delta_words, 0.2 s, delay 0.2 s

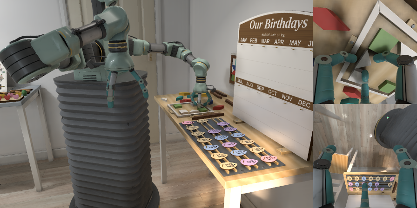R -124 210 742, 0 100 0, 28 0 96, 142, tips 0 -82 147, 71 41 147, -71 41 147. L 250 451 1316, -2 100 -2, -28 -2 -96, 43, tips 0 30 132, 25 -14 132, -26 -14 132. Base. Camera 468, -1 31 95, 100 4 0

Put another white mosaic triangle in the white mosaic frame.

R right 0 tipaway 0 L left 29 up 34 away 28 cw 4 open 1t500500500i500500500m500500500 B500500500
